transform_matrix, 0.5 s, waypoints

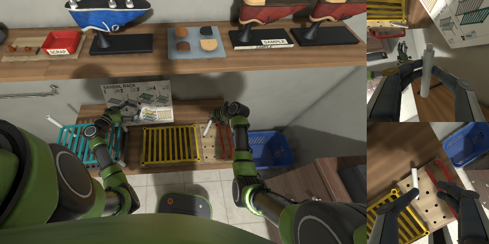R 596 -130 156, 20 -7 -98, -27 -96 1, 35, tips 0 -26 146, 12 25 146, -12 25 146. L 526 322 289, 57 -79 -23, 81 51 27, 12, tips 0 14 143, 12 -16 146, -12 -16 146. Base. Camera 99 10 984, 48 7 -87, 15 -99 0
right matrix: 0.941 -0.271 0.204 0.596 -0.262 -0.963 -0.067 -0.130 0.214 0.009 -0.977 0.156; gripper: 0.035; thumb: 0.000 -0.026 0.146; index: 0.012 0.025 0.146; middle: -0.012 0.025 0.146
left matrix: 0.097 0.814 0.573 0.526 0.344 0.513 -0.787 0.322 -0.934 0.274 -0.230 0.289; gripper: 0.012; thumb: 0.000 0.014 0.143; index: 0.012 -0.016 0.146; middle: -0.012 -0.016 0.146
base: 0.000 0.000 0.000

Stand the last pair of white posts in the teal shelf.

right matrix: 0.939 -0.302 0.166 0.592 -0.297 -0.953 -0.055 -0.076 0.175 0.002 -0.985 0.080; thumb: 0.000 -0.026 0.145; index: 0.012 0.026 0.146
left matrix: 0.098 0.814 0.573 0.526 0.344 0.513 -0.787 0.322 -0.934 0.274 -0.230 0.289; gripper: 0.000; thumb: 0.000 -0.022 0.121; index: 0.012 0.020 0.124; middle: -0.012 0.020 0.124
